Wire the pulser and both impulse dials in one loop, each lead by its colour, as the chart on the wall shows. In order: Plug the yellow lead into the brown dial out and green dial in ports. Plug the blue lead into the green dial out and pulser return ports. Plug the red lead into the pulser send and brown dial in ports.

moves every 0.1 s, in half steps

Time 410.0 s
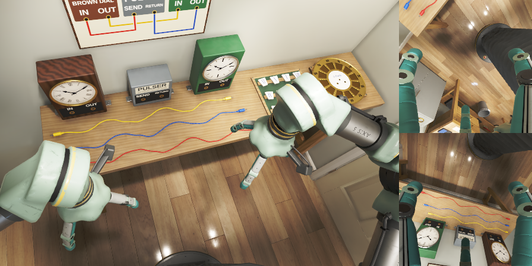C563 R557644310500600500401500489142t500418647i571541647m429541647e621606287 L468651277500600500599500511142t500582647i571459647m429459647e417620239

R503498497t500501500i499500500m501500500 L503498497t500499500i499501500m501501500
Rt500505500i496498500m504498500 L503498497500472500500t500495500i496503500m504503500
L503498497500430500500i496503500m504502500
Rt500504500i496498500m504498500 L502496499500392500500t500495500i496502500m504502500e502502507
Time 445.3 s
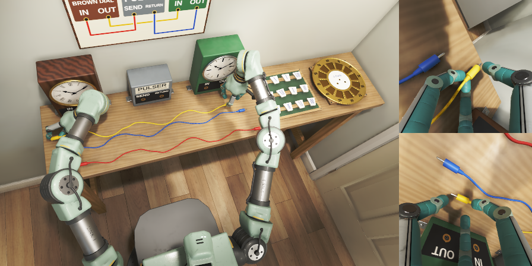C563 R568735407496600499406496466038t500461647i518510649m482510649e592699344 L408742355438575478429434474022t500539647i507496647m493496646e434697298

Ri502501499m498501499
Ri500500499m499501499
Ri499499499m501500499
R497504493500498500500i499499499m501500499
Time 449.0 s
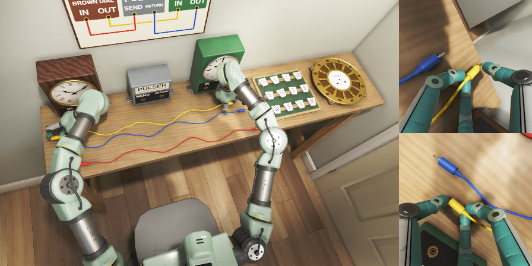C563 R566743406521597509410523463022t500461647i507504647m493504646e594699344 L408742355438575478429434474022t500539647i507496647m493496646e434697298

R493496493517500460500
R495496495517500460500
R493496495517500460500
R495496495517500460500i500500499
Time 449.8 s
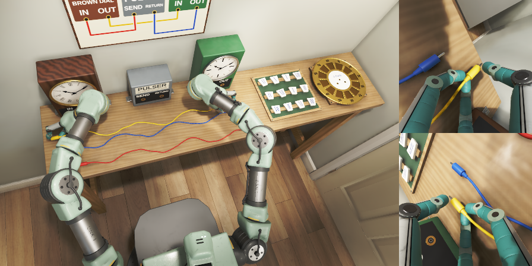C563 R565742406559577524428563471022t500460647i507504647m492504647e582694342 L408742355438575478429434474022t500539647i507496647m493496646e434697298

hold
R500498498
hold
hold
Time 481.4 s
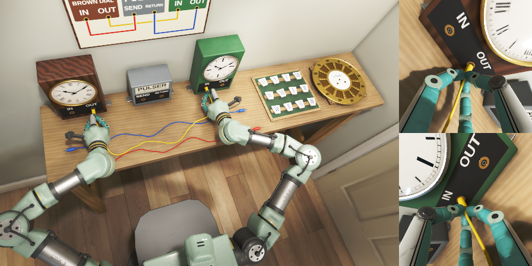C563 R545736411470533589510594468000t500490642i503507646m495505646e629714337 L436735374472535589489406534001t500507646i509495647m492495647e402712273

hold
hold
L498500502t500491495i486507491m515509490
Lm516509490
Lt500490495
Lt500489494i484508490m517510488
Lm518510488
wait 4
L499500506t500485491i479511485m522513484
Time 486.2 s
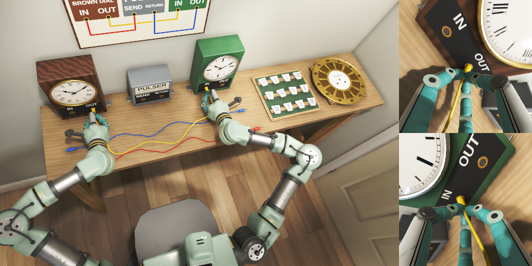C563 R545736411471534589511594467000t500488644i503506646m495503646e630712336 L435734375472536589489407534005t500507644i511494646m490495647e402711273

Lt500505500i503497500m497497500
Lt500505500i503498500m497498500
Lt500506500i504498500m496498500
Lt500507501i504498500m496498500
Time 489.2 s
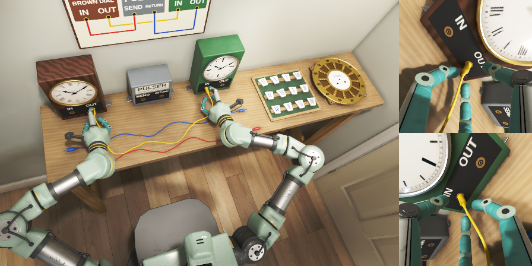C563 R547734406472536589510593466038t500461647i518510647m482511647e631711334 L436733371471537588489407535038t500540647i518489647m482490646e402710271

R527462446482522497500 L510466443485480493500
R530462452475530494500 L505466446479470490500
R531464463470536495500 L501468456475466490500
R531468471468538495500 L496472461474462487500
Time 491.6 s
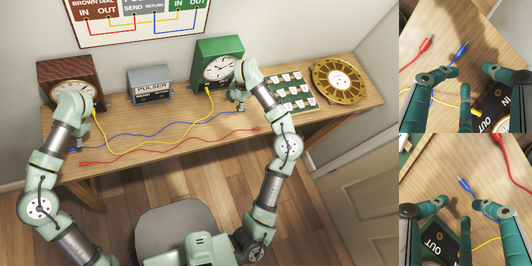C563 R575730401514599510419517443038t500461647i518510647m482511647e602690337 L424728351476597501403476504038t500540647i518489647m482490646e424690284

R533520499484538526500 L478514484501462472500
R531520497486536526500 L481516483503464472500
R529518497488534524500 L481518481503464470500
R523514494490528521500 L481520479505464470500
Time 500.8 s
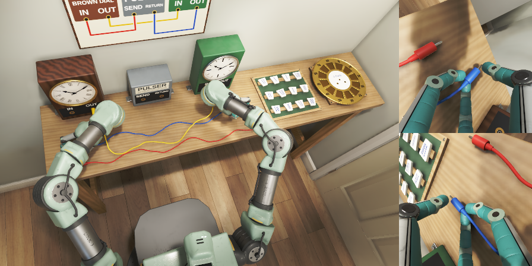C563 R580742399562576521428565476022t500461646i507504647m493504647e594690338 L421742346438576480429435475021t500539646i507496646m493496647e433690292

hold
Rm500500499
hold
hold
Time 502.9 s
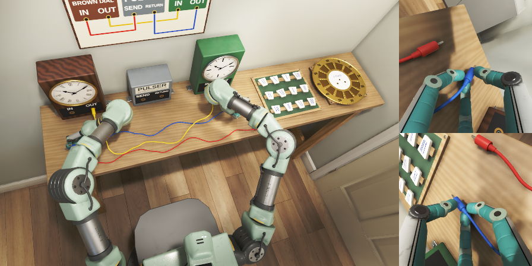C563 R580741399557579521425561473013t500477646i509505647m491505647e597690338 L422741347429564472441423475013t500523646i508495646m491495647e442690297

R496488497502492498500t500504500 L516490503500510502500t500495500
R494482497503482496500t500504500 L535482510499520504500t500499500i499501500m502501499
R492472497505470493500t500504500 L558472516499532504500t500497499i495504497m506504497
R491466494506462491500t500504500 L575466523499540506500t500495497i490506494m510506494
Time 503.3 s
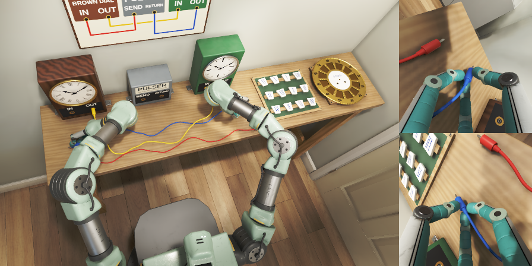C563 R579739399557578526429562468010t500482646i509505647m491505647e598688336 L426739348426563478440422481010t500521647i508495646m492495646e444688297

R489464494506456489500t500504500 L585464526499546506500t500492496i489506493m511507493
R489466494508454489500t500505500 L587468527499548506500m509505494
R490472496508454489500t500501500i498498499m502499499 L587470527501550506500i493504496m507504496
R491476494510454489500t500503498i493495496m507496496 L585476524501550506500
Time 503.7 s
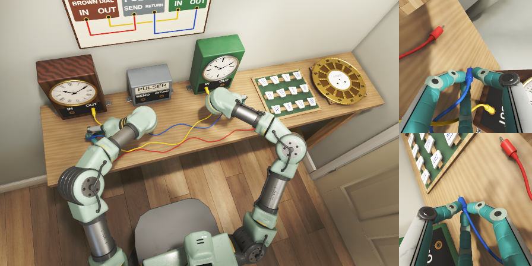C563 R577734399552573543443568454008t500485647i509506647m491505647e604686333 L440733354420560498440420498006t500520646i506496645m494497645e451683296

R491478494510456489500t500506496i489493493m511494494 L587478525501550506500
R489480492510454491500t500508496i489494493 L587480525501548506500i491505495m509505495
R491482492510456491500i489494494m510495494 L585484524501548506500
R491486492511454494500 L585486524503548507500
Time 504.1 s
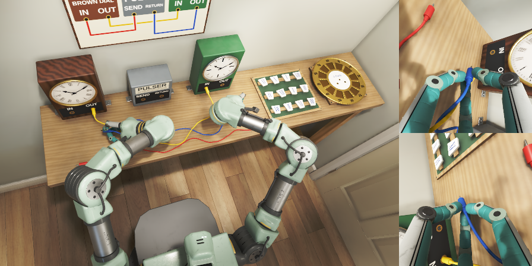C563 R576731399543568560460573445005t500485646i508504646m493503646e611685329 L454730359421557520445418514007t500520646i506496645m494497645e455681296

R491488492511454494500t500505498i493496497m507497497 L585488524503550507500e513504508
R491488492513454494500 L585488524503550507500
R491490494513454494500i493496496 L585492526503550507500
R491492494513456496500i492496496 L587494527503550505500
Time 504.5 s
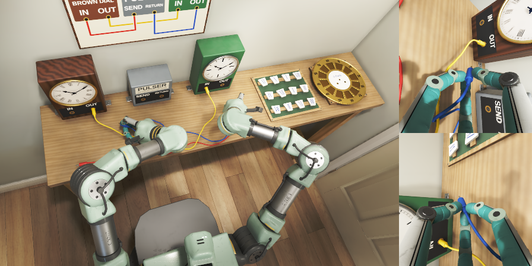C563 R574729399528562573477578442006t500485646i508504646m493503646e621688326 L469729364427554543454416527007t500520646i506496645m494497645e458681296

R490494496513454496500 L588496529503550505500
R490498498512454498500 L590498531505548505500
R490502500514454498500 L594500534505548505500
R489506502514454498500 L597506539506548503500e525514518
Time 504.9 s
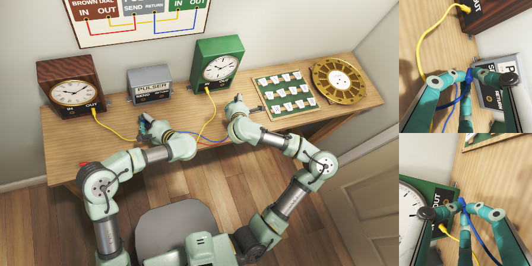C563 R572729399508556582494583444005t500485646i508504646m493503646e632695324 L484728370440550562465414536007t500520646i506496645m494497645e460683299

R488512508514456500500 L598510545506550503500
R485514518514456500500 L591516550506550503500
R482520534512458502500 L569520560506548503500
R480522549512460502500 L541522568506542503500e485540528
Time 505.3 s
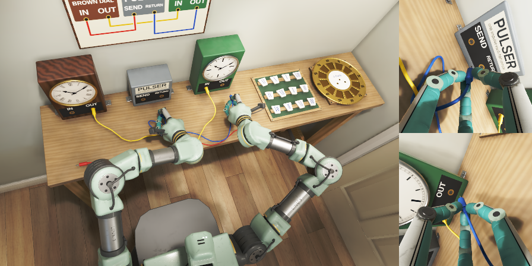C563 R569731402487550586507587451005t500485646i508504646m493503646e641705323 L500731379459548578478412542007t500520646i506496645m494497645e463687302

R481522556510468502500 L513520567506534501500e476534520
R484516550508476501500 L495516556504526501500
R488508533 L490510535
Rt500504498m507497496
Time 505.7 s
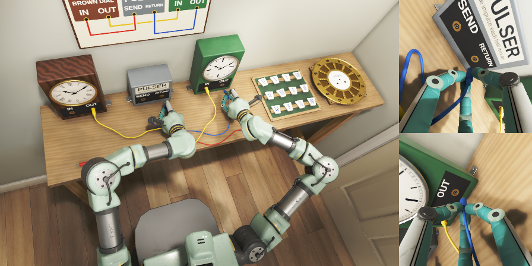C563 R566735411473546585513589456002t500486646i506504646m494503646e642712325 L502735390472546584486411543007t500520646i506496645m494497645e459691305

hold
hold
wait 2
L498498498
R496496497
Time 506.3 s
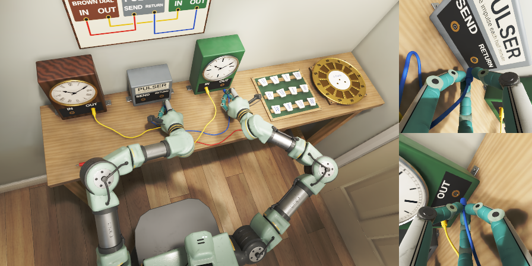C563 R566735412473546585513589456002t500487645i506504646m494503646e642712325 L501735391473545585486411543007t500520646i506496645m494497645e458692305

L498498498
hold
hold
hold
R498492500506500501500 L495498503506500501500
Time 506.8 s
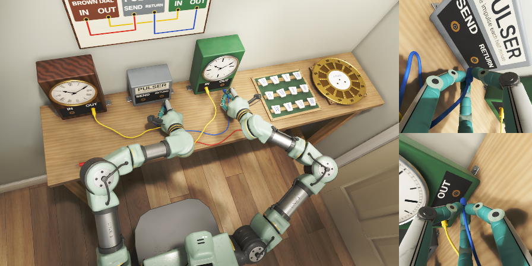C563 R565735412473545585513589457002t500487645i506504646m494503646e642712326 L501735391473545585486411543007t500520646i506496645m494497645e458692305

R498488502512500504500 L490500509512502504500e504502503
R498486502517500505500 L487502514517502505500e506500501
R498484502517500505500 L489500516517502505500e510498502
R500486500513500504500 L492500513
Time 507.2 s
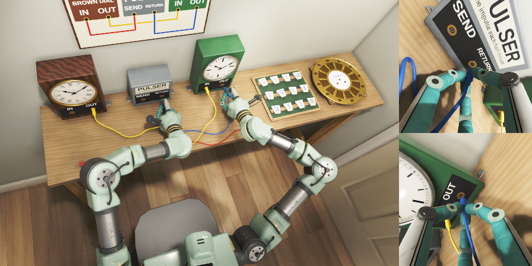C563 R565733412472537588511593464002t500487645i506504646m494503646e643714325 L500735393472537589489407536007t500520646i506496645m494497645e459692305

R498490500 L494498509
R498496502 L495500507504500501500
R495498503 L497500508502500500500
R495498505 L497498506
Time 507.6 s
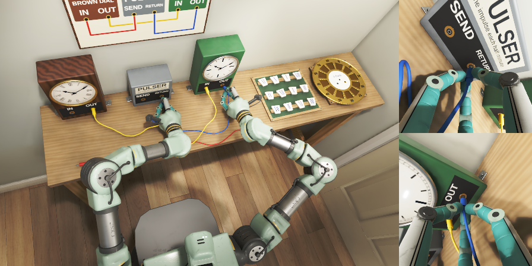C563 R565733413471535589510594466002t500487645i506504646m494503646e643715326 L499735395472535589490406534007t500520646i506496645m494497645e459692306

R493498505 L497498506
R495498505 L498500502
R495498503 L498504502
R498500502 L498506500
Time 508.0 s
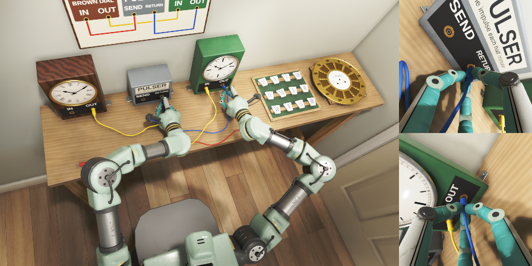C563 R564733414471535589510594466002t500487645i506504646m494503646e642715326 L499736396472535589490407534007t500520646i506496645m494497645e459693306

R498504500 L498506500
R500506500
R500508498
R500510500
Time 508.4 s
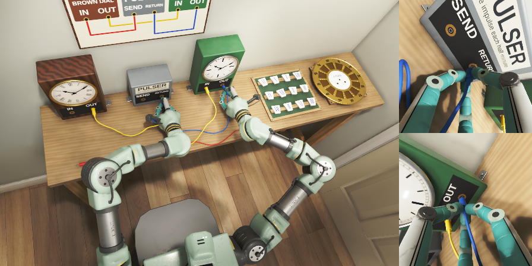C563 R564734414471535589510594466002t500487645i506504646m495503646e642715327 L499737396472535589490406534007t500520646i506496645m494497645e459693306

R498510498t500505498i492495495m508495495e498500502
R498510500t500506498i491494495m509495495
R498510498i490494494m509494494
hold
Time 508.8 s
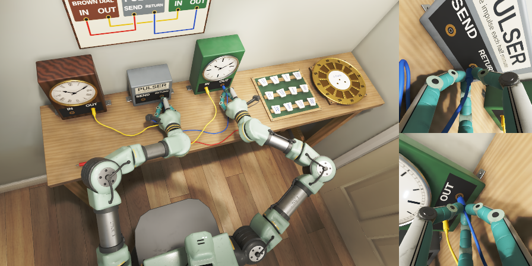C563 R564736414471535589510594467002t500487645i506504646m495504646e642716327 L499737396472535589490406534007t500520646i506496645m494497645e459694306

hold
hold
hold
hold
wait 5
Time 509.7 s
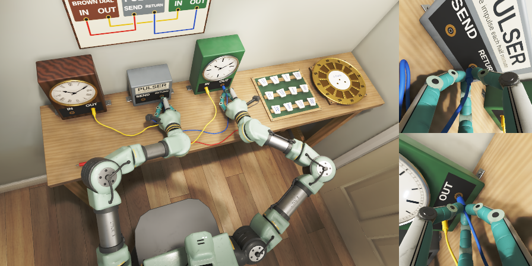C563 R564736414471535589510594467002t500487645i506505646m495504646e642716327 L499737396472535589490406534007t500520646i506496645m494497645e459694306

hold
hold
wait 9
L501498492
L503498484
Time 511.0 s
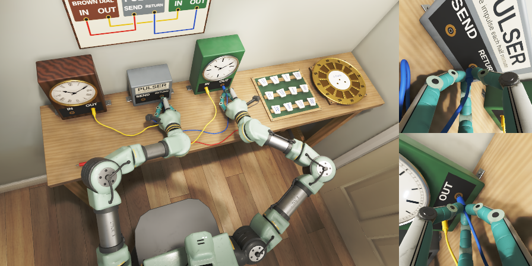C563 R564736414471535589510594467002t500487645i506505646m495504646e642716327 L499737396472535589490407534007t500520646i506496645m494497645e459693306

L506498479e507488495
L506498477e510484491
Le509486493
L502498490
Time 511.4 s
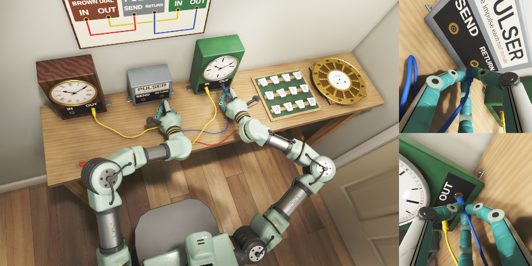C563 R564736414471535589510594467002t500487645i506505646m495504646e642716327 L500737393472535589490406534007t500520646i506496645m494497645e460691305

hold
hold
hold
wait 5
L496494501500504500500
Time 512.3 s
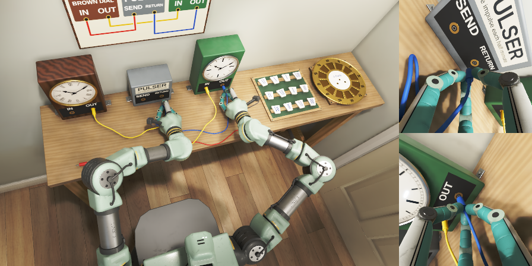C563 R564736414471535589510594467002t500487645i506505646m495504646e642716327 L500737393472535589490406534007t500520646i506496645m494497645e461690305

L495490505500506500500
L492486509500508498500
L494484509500508498500
L495488507
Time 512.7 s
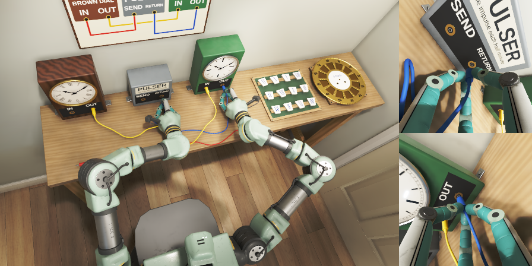C563 R564736414471535589510594467002t500487645i506505646m495504646e642716327 L499735394476536590490407534007t500520646i506496645m494497645e458691304

L497492504502504500500
L498496502
L497498504
L497500506
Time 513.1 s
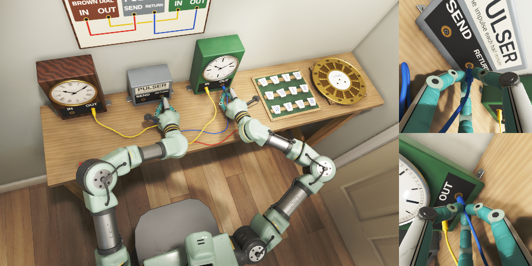C563 R564736414471535589510594467002t500487645i506505646m495504646e642716327 L499735395477535591491406534007t500520646i506496645m494497645e457691304

L497500508
L497500506
L497498506
L497500504
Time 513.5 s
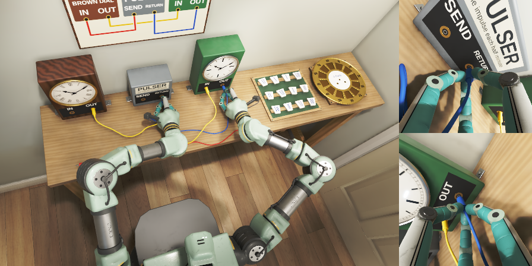C563 R564736414471535589510594467002t500487645i506505646m495504646e642716327 L499735396477535591491406534007t500520646i506496645m494497645e457692305

L498502502
L498506500
L498508500
L498508498
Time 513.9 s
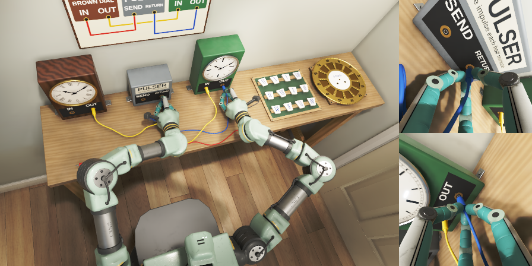C563 R564736414471535589510594467002t500487645i506505646m495504646e642716327 L499736397477535591491406534006t500520646i506496645m494497645e457693305

L498508500
hold
Lm510505494
L498500500
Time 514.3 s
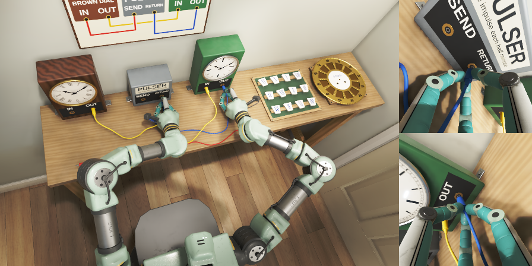C563 R564736414471535589510594467002t500487645i506505646m495504646e642716327 L499737397477535591491406533007t500519645i506496646m494497646e457693306

Lt500494498
Li491507494
hold
R498502502t500511495i485490489m515491489 L498500502t500489496i485510490m515509490
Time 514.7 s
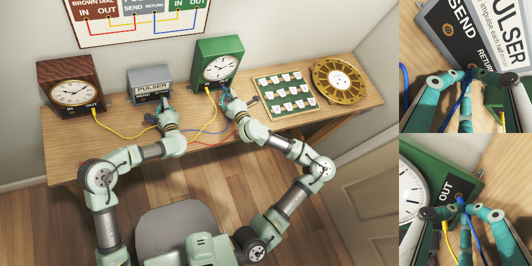C563 R564736414471535589510594467002t500487645i506505646m495504646e642716327 L499737397477535591491406533006t500520645i506496646m494497645e457693306

R495502505t500515492i480487484m520488484 L497500506t500484493i480512485m520511485
R494502509t500515492i480487484 L494500509i479512484
R494502513i480487484 L494502513
R493504517 L493502517m520511485
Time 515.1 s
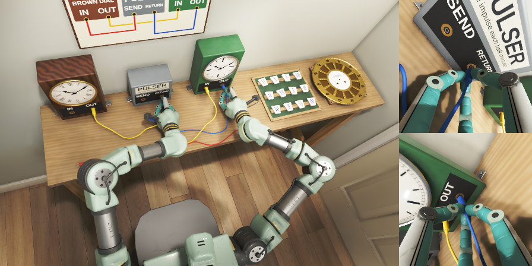C563 R564735415471534589510594467000t500489644i505505646m496503645e642716327 L499737397478534591491406533005t500518645i506496645m495497645e457694306

R493504519 L490502521
R495506519 L490504525
R492506523 L490504523
R492508525 L490504521
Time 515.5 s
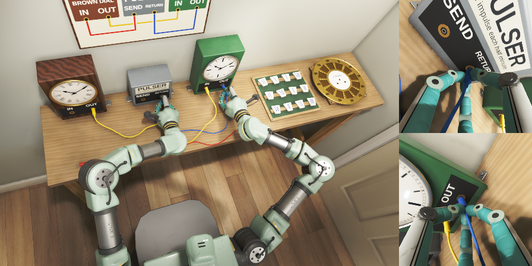C563 R564735415471534589510594467000t500490643i504506646m496504645e641716328 L499737399478534591492406533005t500518644i505495645m495496645e457695307

R491508527 L488504522
L488504522
R492510525
hold
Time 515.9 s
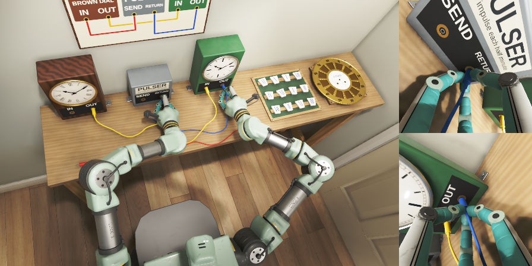C563 R564735416471534590510594467000t500491642i504508646m496505645e640716328 L499737399478534591492406533005t500517644i505494646m495496646e457696307

Lt500488495m520514484
hold
hold
hold
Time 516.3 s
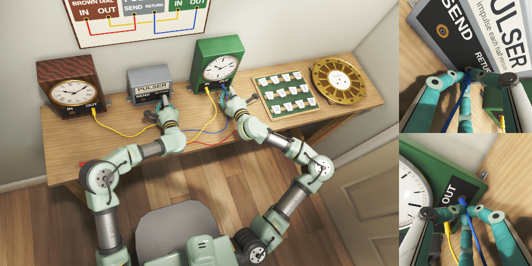C563 R563735416471534590510594467000t500491642i504508646m495505645e640716329 L498737400478534591492406533005t500517644i505494646m495496645e457696308

hold
hold
hold
hold
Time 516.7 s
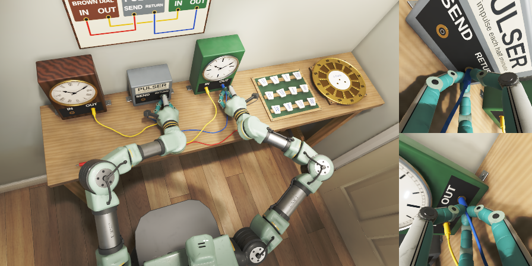C563 R563735417471534589510594467000t500491642i503508646m496506645e640716329 L498737400478534591492406533005t500517644i505494646m494496646e457696307

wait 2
L489502504
L490502500
L489502502
L488500508t500488495i480514483m522513483
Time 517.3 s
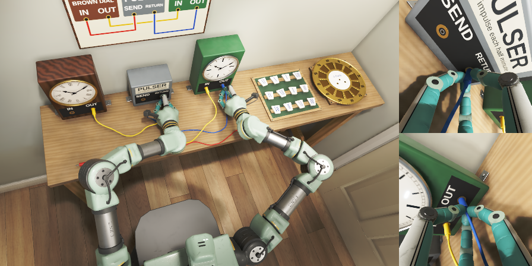C563 R563735417471534589510594467000t500491642i503508646m496506645e640716329 L498737400478534591492406533005t500518645i505495646m494496646e457696307

L488498514
L485498516
L483500517
L481502519
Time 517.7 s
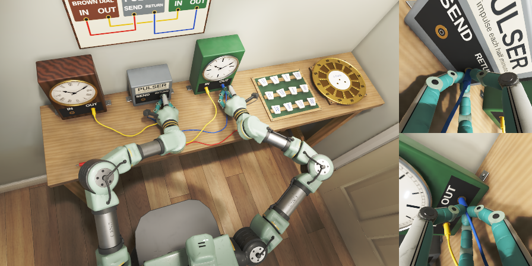C563 R563735417471534589510594467000t500491642i503508646m496506645e640716329 L498737400478534591492406533005t500517644i505494645m494496646e456696308

L482504521
L484506522t500487494i481514485m521513484
L486504522
L486502522
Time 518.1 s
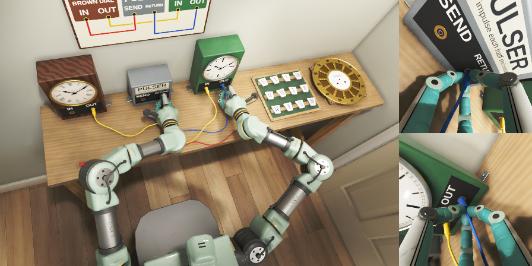C563 R563735417471534589510594467000t500491642i503508646m496506645e640716329 L498737401478534591492406533005t500516643i505493646m495495646e456697308

L487502520
L485502518
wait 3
R496504510t500510495i483484485m519486485 L488502512t500490496m520514485
R497500506t500509496i484485487m518487487 L493500505t500491497i483514487m518513487
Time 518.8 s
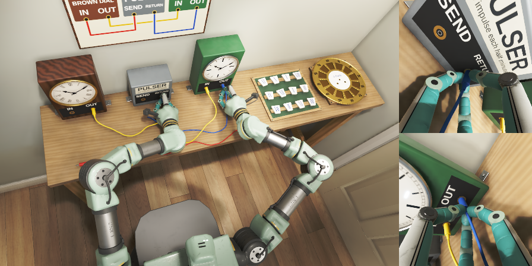C563 R563735417471534589510594467000t500491643i503508646m495505645e640716329 L498737401478534591492406533005t500515643i505493646m494494646e457697308

R498498500i485485488m517488488 L496498501i484513487m517512487
R499496496t500508497i486486488m516488488 L499498496t500492497i485513488m517512487
R499496496i486486489m515488489 L499496496t500492497m516511488
R499496496m515489489 L499496494i485512489m516511489
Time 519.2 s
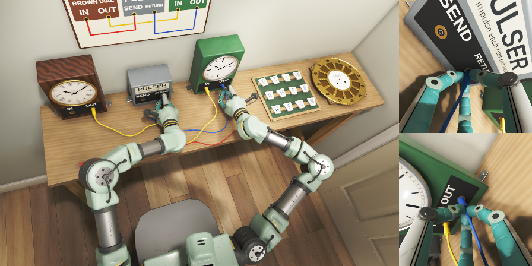C563 R563735417471535589510594467000t500490643i504507646m496505646e640715328 L498737401477535591491406533006t500516643i505494646m494495646e457696307

R499496496i487487489 Lm515510489
Rt500508496 Li486511489
hold
Li486511490
Rt500504498i492491493m509492493
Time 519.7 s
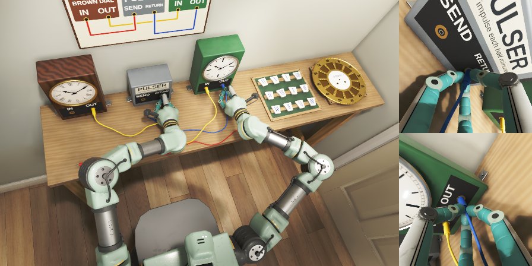C563 R563735417471535589510594466000t500490644i504507646m496505646e641715328 L498737401477535591491406534006t500517644i506494646m494495646e457695307

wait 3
R501494496
hold
hold
Rt500507498i490490492m512492492 Lt500506500i503498500m497499500
Rt500508497i488489491m513491491 Lt500504498m496498500
